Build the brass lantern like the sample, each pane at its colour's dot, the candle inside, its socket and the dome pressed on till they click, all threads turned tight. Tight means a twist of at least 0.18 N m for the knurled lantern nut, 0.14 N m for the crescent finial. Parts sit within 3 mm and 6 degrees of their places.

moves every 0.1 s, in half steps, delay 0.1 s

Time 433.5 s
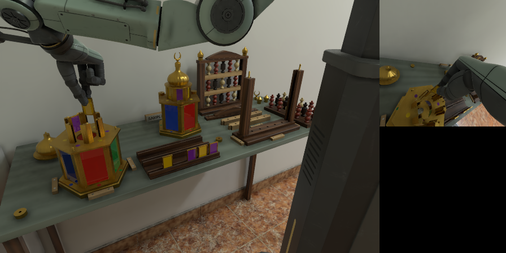C525 R432549396500600510519490598000t520545649i523563651m508554576r487552568e516500367

R500538500
R500538500
R500532500
R500522500
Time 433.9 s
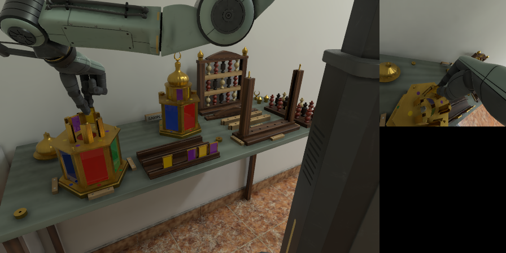C525 R432557396500600510519490598000t520545649i523563651m508554576r487552568e516501367

R500510500
hold
hold
R500500500t502505498i501495498
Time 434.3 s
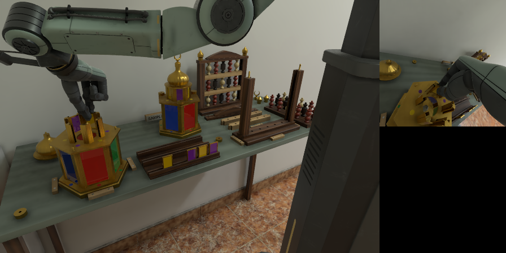C525 R432560396500600510519490598000t520545649i523563651m508554576r487552568e516501367

R500502500t499500500i500499500
R500502500t500499500i500501500
hold
Rt501499500i500501500
